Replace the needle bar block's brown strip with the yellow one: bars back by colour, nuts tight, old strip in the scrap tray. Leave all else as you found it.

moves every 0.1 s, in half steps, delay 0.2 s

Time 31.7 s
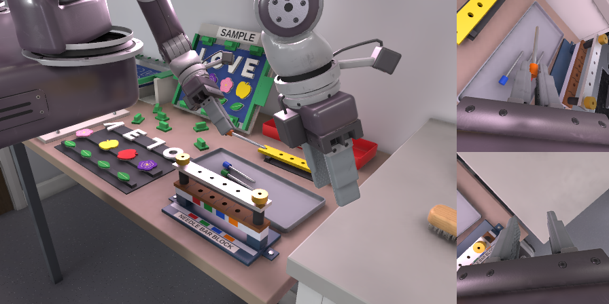C529 R539568347534594496530485406042e510445350 L503593436554564445457464417013e443493449

L496572531524526471500
L498554513512510485500
Re502500499 L499534503e492542494
Re504500501 L497516499e494524494
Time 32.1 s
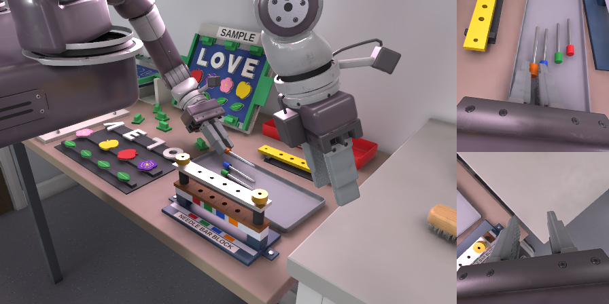C529 R539568347534594496530485406042e510445350 L502610445555560442428499430013e440515456

L500502500500500500500
hold
hold
L497498499
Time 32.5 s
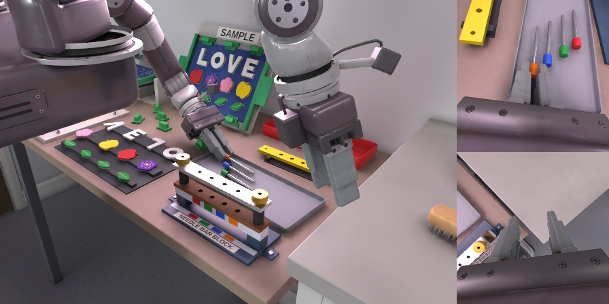C529 R539568347534594496529485406042e510445350 L502613446556560443428500430013e439521456

hold
L497498499500500500515
hold
L498498501
hold
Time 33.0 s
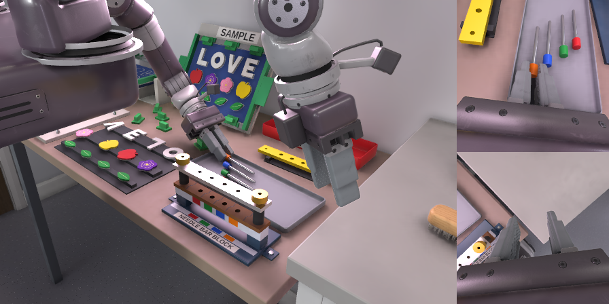C529 R539568347534594496529485406042e510445350 L502613445556560443428500430026e439521456

hold
hold
hold
hold
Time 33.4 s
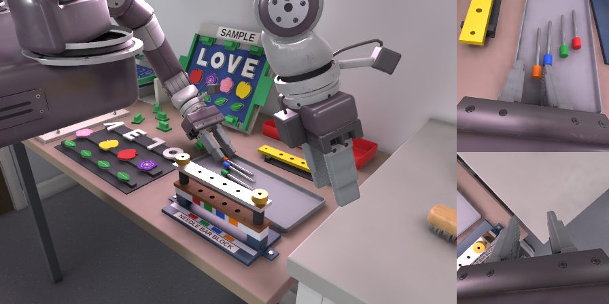C529 R539568347534594496529485406042e510445350 L502613445556560443428500430028e439521456

hold
R493502505501498502500 L498484501
R489504510499498504500 L497464499501498502503
R482508517500496506500 L494436487501490510500
R478512522499494509500 L490414470500480519504
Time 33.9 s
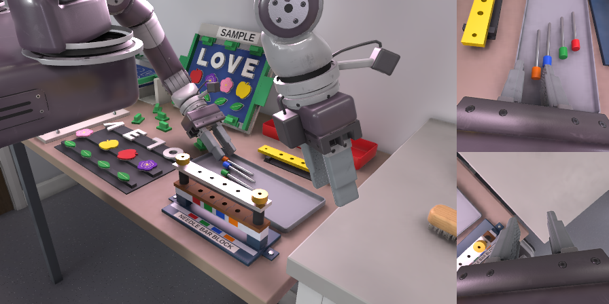C529 R538569348533594496530486406042e510445350 L503611446556560443429500430028e439520456

R472518529499494511500 L482414447500464532500
R466522537500492513503 L475428433500448542506
R462524543500490517500e507510519 L472438425500440544500e496372415
R459526548500488517503e498510520 L470440426503436539505e499382411
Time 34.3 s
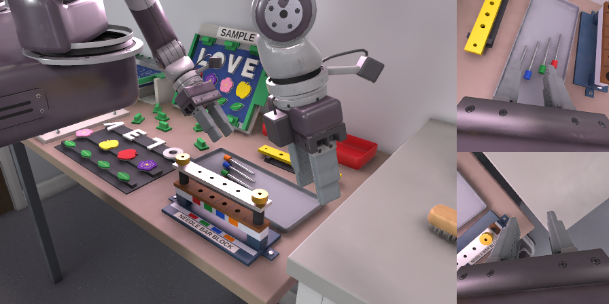C529 R534573353526596497535487407042e512447354 L500595438555571456446490416041e438497449

R458526550500488517500e495512521 L468440426504432535500e486396405
R458526550500490517500e493512522 L464446426505434532500e476416407
R463524545501490516500 L460468427508452535500
R467520539501490515500 L459488430510470541500
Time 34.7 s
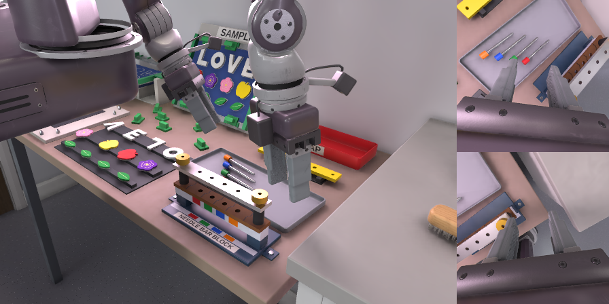C529 R524579365512599499545493411046e512453365 L493580421547587487502484401046e434468424

R481512526 L474500454508486529500
R493504511501498504500 L490502482505496513503
hold
hold
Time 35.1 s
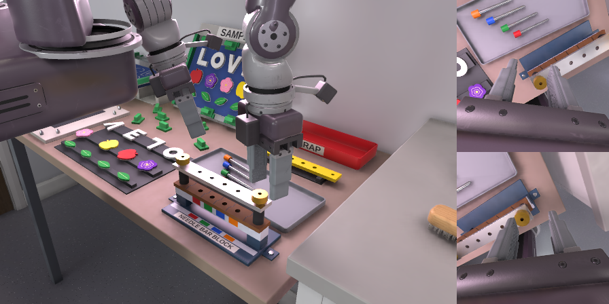C529 R520583370505600499549496413046e513456370 L488579411530595498518492402048e440461415

hold
hold
hold
R497500503 L494504496501502504500
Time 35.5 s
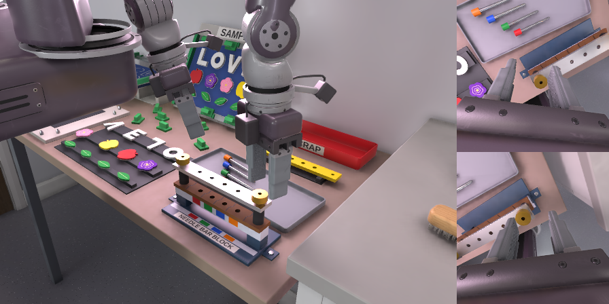C529 R520583370505600499550497413046e513456369 L488579411529596498518492402049e442461415

R489504512501498504500 L480520477505512526500e528512484
R482510521500496506500 L467534461504520543500
R483508519500496506500 L459536449501522551500
R489506512500496506500 L467526446495520542500
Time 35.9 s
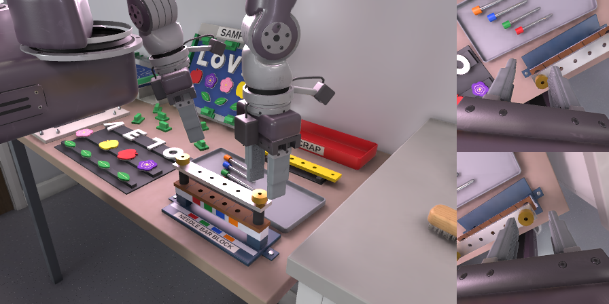C529 R519584372503600500550498414046e512456370 L487581411523597502516498401049e444461414

R493502505 L485510474498510520500
hold
L494500502
hold
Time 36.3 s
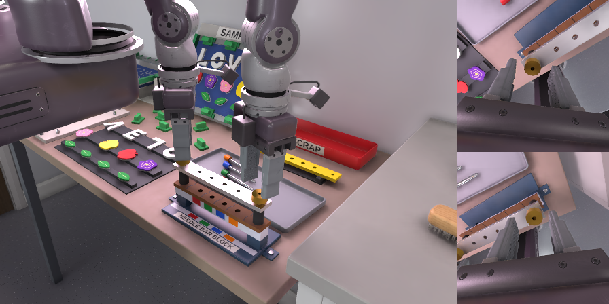C529 R517585374499600500552500415046e511458373 L482586403499600500505500400049e450467409

R500502500500500500497 L498502501499498498494
R499512498 L500510500
R499522498502500499495e520522502 L497520499500500500495
R501526497e524526502 L494524500
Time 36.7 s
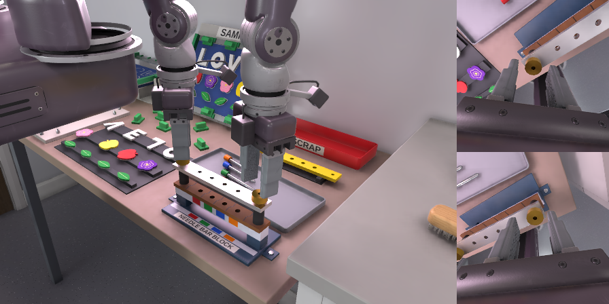C529 R517586374499600500552500415043e511458372 L482586403500600499506500400043e450467409

R501524497e522526503 L494524500
R499512498e511514502
R498502501499500498500e503504503 L498502501
R496498499e501502502
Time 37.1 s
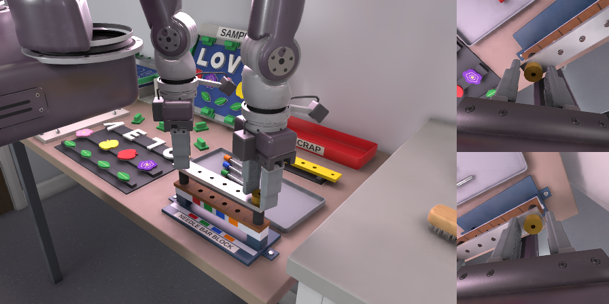C529 R517591374499600500552501415038e516464373 L481592403499600500506500400038e452471409

R496498499e500500500
Re499500498
hold
R498498501500500500462 L496500499500500500462
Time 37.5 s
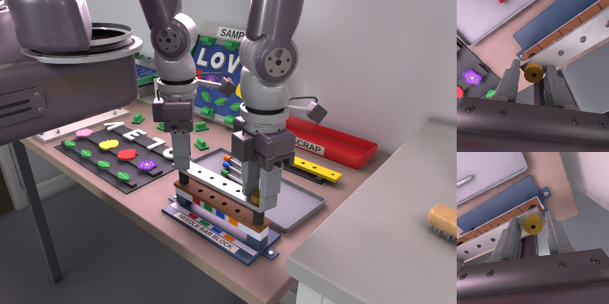C529 R517591374500600500552500415038e516464373 L481592403500600500506500400038e452471409

hold
L496498501
hold
R496498501500490500500 L496498501500488500500
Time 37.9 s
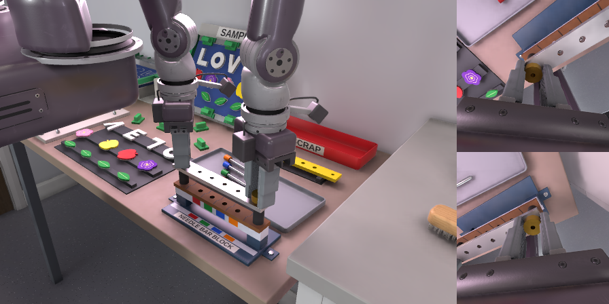C529 R517591374500600500552500415024e516464373 L481592403500600500506500400026e452471409

R496498501500446500500 L496498501500446500500
R496498501500402500500 L496498501500402500500
R496498501500382500500 L496498501500384500500
R496498501502380499500 L496498501500382500500
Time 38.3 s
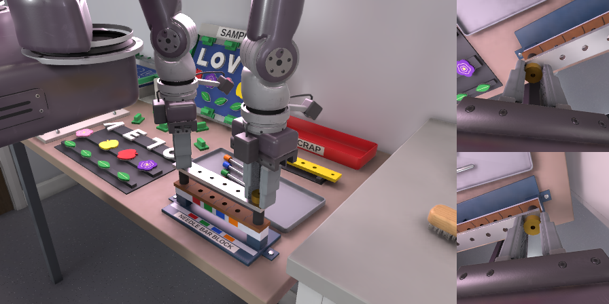C529 R517591374500600500573500432024e516464373 L481592403500600500533500405026e452471409

R496498501503380501500 L496498501498380501500
R496498501501378502500 L496498501498378501500
R497498499500380500500e494500496 L496498501498378501500
R498498501500380500500 L496498501498380501500
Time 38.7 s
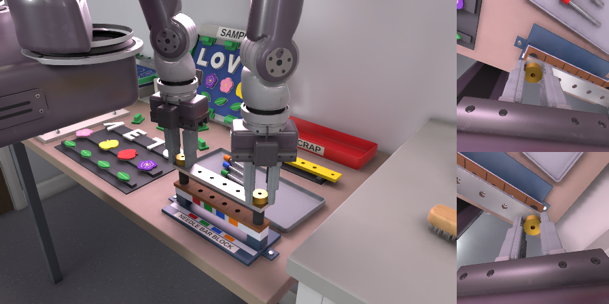C529 R517591374500600500599500514024e515464373 L481592403500600500594500465026e452471408

R498498501500382500500 L496498501500380500500
R498498501501380502500e506500500 L496498501500378500500
R498498501501380502500 L496498501498380501500
R498498501501378502500 L496498501498380501500
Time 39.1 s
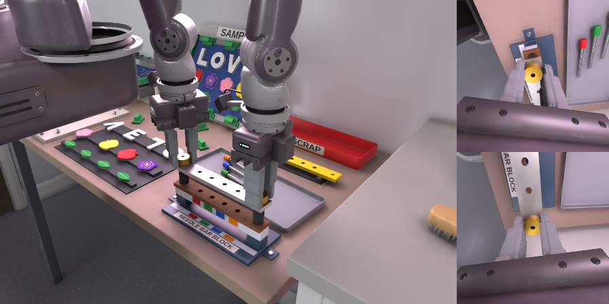C529 R517591374500600500541500591024e514464373 L481592403500600500579500561026e452471408

R498498501502378499500e503500497 L496498501498380501500e492506503
R498498501502380499500 L496498501498378501500
R498498501501382502500e506500498 L496498501498380501500
R498498501501380502500 L496498501498380501500
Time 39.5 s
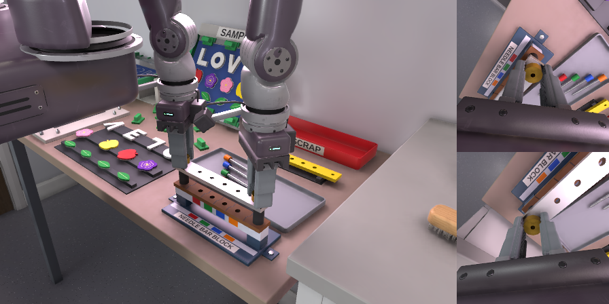C529 R517591374500600500454500589024e514464373 L481592403500600501502499600026e451471408

R496498501501380502500 L496498501498380501500
R496498501501380502500 L496498501497378499500
R496498501501380502500 L496498501497380499500
R496498501501380502500 L496498501497380499500
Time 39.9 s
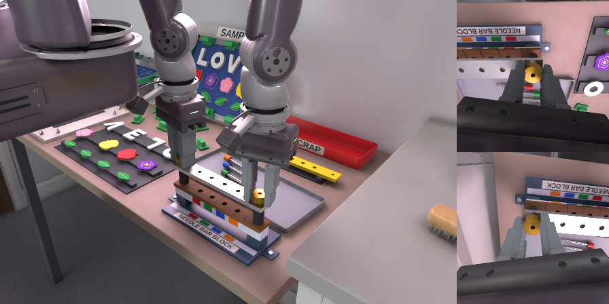C529 R517591374501600499405501531024e515464373 L481591403500600501431499572026e452471408

R496498501501380502500 L496498501497380499500
R496498501501380502500 L496498501497380499500
R496498501501380502500 L496498501497378499500
R496498501501380502500 L496498501498378501500
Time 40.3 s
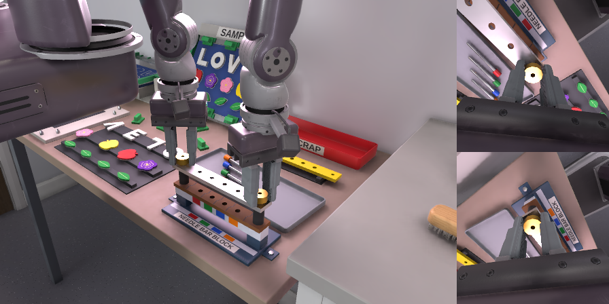C529 R517591374501600500417501445024e515464373 L481591403500600500400500491026e452471408

R496498501501380502500 L496498501500380500500
R496498501501390502500 L496498501500390500500
R496498501500434500500 L496498501500434500500
hold
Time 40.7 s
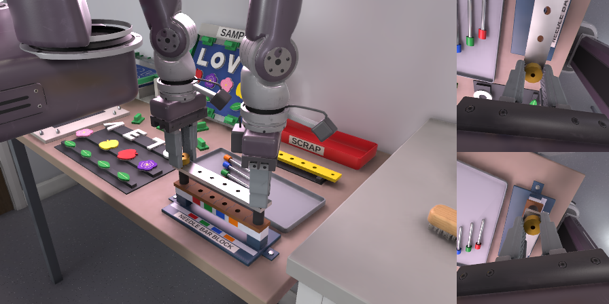C529 R517591374500600500500500400024e513464373 L481591403500600500453500412026e452471408

hold
R496498501500500500512 L496498501500500500510
hold
R496498501500502500500
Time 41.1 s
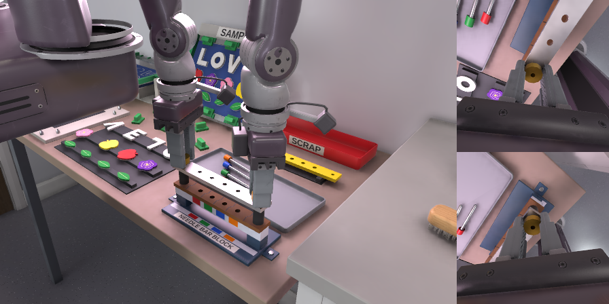C529 R517591374500600500510500401026e513464373 L481591403500600500461500408030e452470408

hold
R499498498
R499498498500532500500 L499498498500532500500
R497498499500580500500 L497498499500580500500
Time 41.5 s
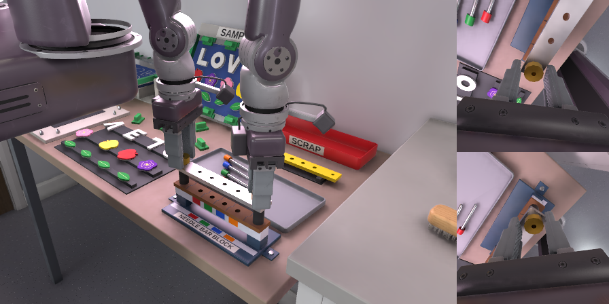C529 R517591374500600500509500400036e513464373 L481591403500600500461500408036e452470408

R496498501500610500500e499500498 L498498501500608500500
R496498501500618500500 L498498501500618500500
R498498501500620500500 L498500501500620500500
R497498499498620501500 L498500501502620499500
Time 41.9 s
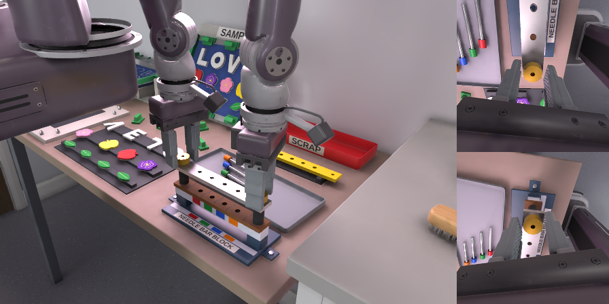C529 R517591374500600500451500413036e513464372 L481591403500600500416500446036e453470408

R497498499498622501500 L498498501501620497500
R498498501499620498500 L497498499500618500500
R496498501499618498500 L497498499500618500500
R498498501500618500500 L498498501500620500500
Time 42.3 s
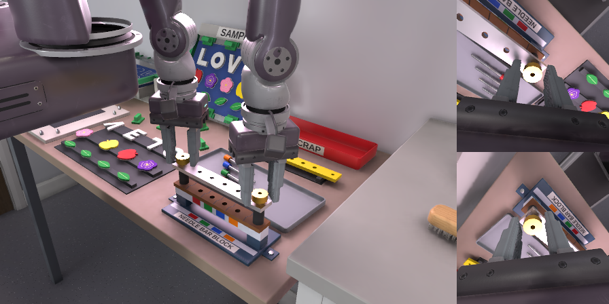C529 R517591374500600500401500485036e511464372 L481591403500600500405500533036e453470408

R500498500500618500500 L498498501502620499500
R497498499500618500500e499500498 L498498501502618499500
R497498499500618500500 L498498501500620500500
R498498501500618500500 L498500501500620500500
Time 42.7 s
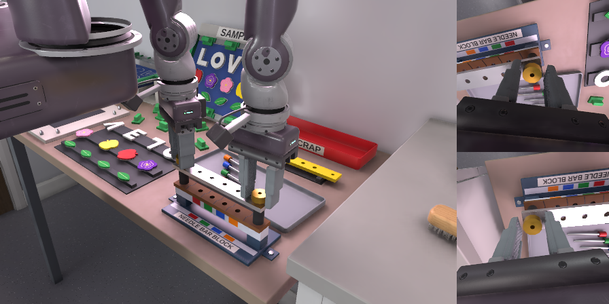C529 R517591374500600500435500576036e509464371 L481591403500600500477500597036e453470408

R498498501500618500500 L496500499502618499500
R496498501500618500500 L497498499502620499500
R498498501500618500500 L498498501500620500500
R498498501500618500500 L498498501500620500500
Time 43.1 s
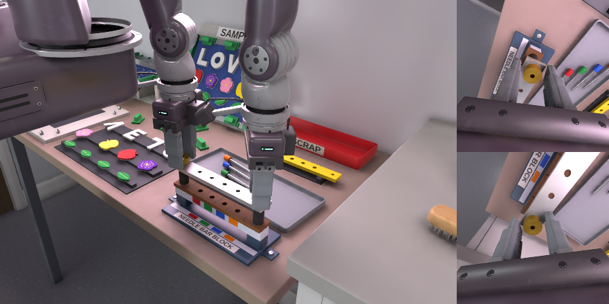C529 R517591374500600500508500600036e509464371 L481591403500600500553500585036e453470408

R498498501500618500500 L498498501501620497500
R498498501498618501500 L498498501501618497500
R497498499498620501500 L496498499502620499500e496502499
R498498501499618498500 L497500499502618499500
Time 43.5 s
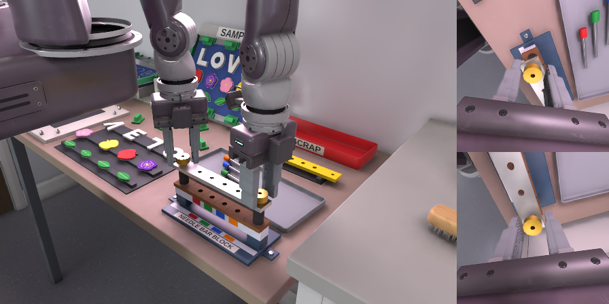C529 R517591374500600500583500556036e509464371 L481591403500600500599500511036e453470408

R498498501499618498500 L498500501502618499500
R497498499500616500500 L496498501502618499500
R497498499500618500500 L496498501500620500500
R498498501500618500500 L498498501500620500500
